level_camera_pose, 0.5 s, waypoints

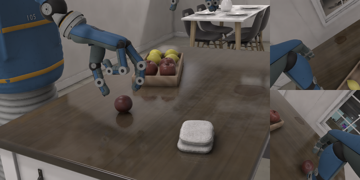R -66 340 989, 17 97 -18, 96 -20 -18, 78, tips 27 23 198, 42 126 200, 11 126 199, -18 64 106. L 246 168 1519, 0 100 0, -86 0 50, 154, tips 27 17 196, 37 -167 198, 7 -168 200, -22 -169 194. Camera 429, -2 34 94, 100 6 0
R484585497517597482596480482078t500500500i500500500m500500500r500500500 L561542630500600500414500550154t500500500i500500500m500500500r500500500

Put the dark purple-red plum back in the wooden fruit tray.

R484596498540578453590476537077
